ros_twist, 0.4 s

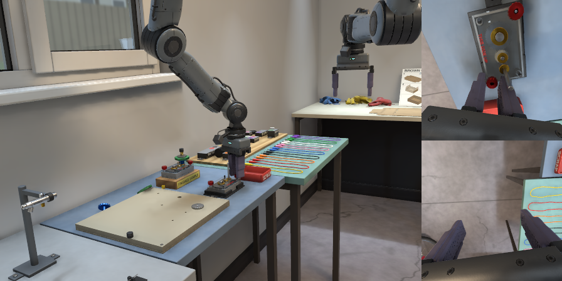R 508 -95 1100, 0 0 -100, 0 100 0, 94. L 342 253 851, -1 0 -100, 49 87 0, 24. Base. Camera -828 -188 1239, 89 40 -21, 40 -91 -6

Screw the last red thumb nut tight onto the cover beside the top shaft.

right_twist: {linear: {x: 0.000, y: 0.000, z: 0.000}, angular: {x: 0.00, y: 0.00, z: 0.00}}
right_gripper: {position: 0.094}
left_twist: {linear: {x: 0.001, y: 0.001, z: -0.002}, angular: {x: -0.01, y: -0.01, z: -0.38}}
left_gripper: {position: 0.000}
cmd_vel: {linear: {x: 0.000, y: 0.000}, angular: {z: 0.000}}
